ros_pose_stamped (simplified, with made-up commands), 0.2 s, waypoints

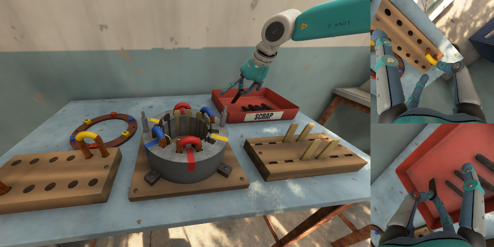R 657 -214 929, 40 11 -91, -88 -24 -42, 0, tips 0 -5 122, 75 0 122, 0 5 122, -80 0 121. L 292 353 1003, -1 0 -100, -100 -10 1, 26, tips 0 20 123, 94 0 111, 0 -20 123, -94 0 110. Base. Head 0 36. Camera 164 0 1127, 81 0 -58, 0 -100 0
right_pose: {position: {x: 0.6569, y: -0.2140, z: 0.9285}, orientation: {x: -0.777, y: 0.592, z: -0.130, w: 0.168}}
right_gripper: {position: 0.0000}
right_thumb: {thumb_x: 0.0000, thumb_y: -0.0046, thumb_z: 0.1216}
right_index: {index_x: 0.0755, index_y: 0.0000, index_z: 0.1222}
right_middle: {middle_x: 0.0000, middle_y: 0.0054, middle_z: 0.1224}
right_ring: {ring_x: -0.0799, ring_y: 0.0000, ring_z: 0.1207}
left_pose: {position: {x: 0.2923, y: 0.3533, z: 1.0027}, orientation: {x: 0.741, y: -0.672, z: -0.003, w: 0.004}}
left_gripper: {position: 0.0262}
left_thumb: {thumb_x: 0.0000, thumb_y: 0.0201, thumb_z: 0.1234}
left_index: {index_x: 0.0940, index_y: 0.0000, index_z: 0.1105}
left_middle: {middle_x: 0.0000, middle_y: -0.0195, middle_z: 0.1231}
left_ring: {ring_x: -0.0943, ring_y: 0.0000, ring_z: 0.1103}
base: {forward: 0.0000, left: 0.0000, turn_left: 0.000}
head: {pan: -0.001, tilt: 0.621}

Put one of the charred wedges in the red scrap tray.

right_pose: {position: {x: 0.6563, y: -0.2136, z: 0.9261}, orientation: {x: -0.777, y: 0.591, z: -0.133, w: 0.171}}
right_gripper: {position: 0.0005}
right_thumb: {thumb_x: 0.0000, thumb_y: 0.0271, thumb_z: 0.0899}
right_index: {index_x: 0.0760, index_y: 0.0000, index_z: 0.1218}
right_middle: {middle_x: 0.0000, middle_y: -0.0359, middle_z: 0.0679}
right_ring: {ring_x: -0.0835, ring_y: 0.0000, ring_z: 0.1185}
left_pose: {position: {x: 0.2923, y: 0.3532, z: 1.0027}, orientation: {x: 0.741, y: -0.672, z: -0.003, w: 0.004}}
left_gripper: {position: 0.0263}
left_thumb: {thumb_x: 0.0000, thumb_y: 0.0199, thumb_z: 0.1233}
left_index: {index_x: 0.0966, index_y: 0.0000, index_z: 0.1082}
left_middle: {middle_x: 0.0000, middle_y: -0.0199, middle_z: 0.1233}
left_ring: {ring_x: -0.0974, ring_y: 0.0000, ring_z: 0.1072}
